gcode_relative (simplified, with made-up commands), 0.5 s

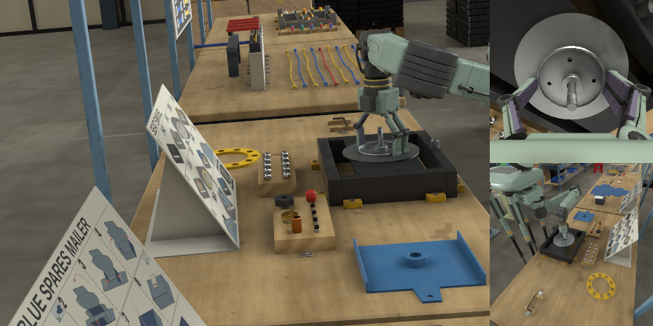R 513 -122 75, 0 0 -100, -65 76 0, 109. Base. Camera 772 1667 614, 3 -96 -29, -100 -1 -9

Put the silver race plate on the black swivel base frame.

G91 G1 X0.0 Y0.0 Z-5.0 A0.0 B0.0 C-0.5 S120.0
